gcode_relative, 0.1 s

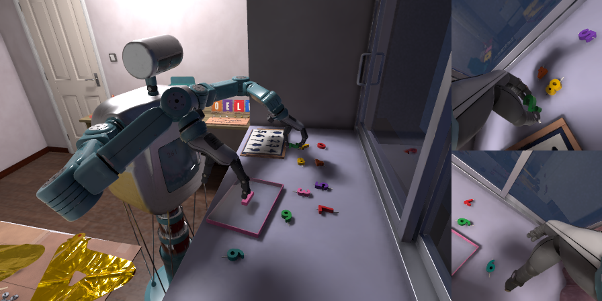R 471 -227 246, 0 0 -100, 100 0 0, 96, tips 15 -12 123, 21 106 124, 4 106 125. L 446 405 65, 0 0 -100, -93 -36 0, 40, tips 16 -18 124, 22 -74 125, 4 -74 125. Base. Camera 774 -679 622, -48 75 -46, 86 51 -7

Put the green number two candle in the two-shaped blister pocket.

T2 G91 G1 X-19.0 Y13.5 Z0.0 A0.0 B-0.2 C-1.0 S25.5
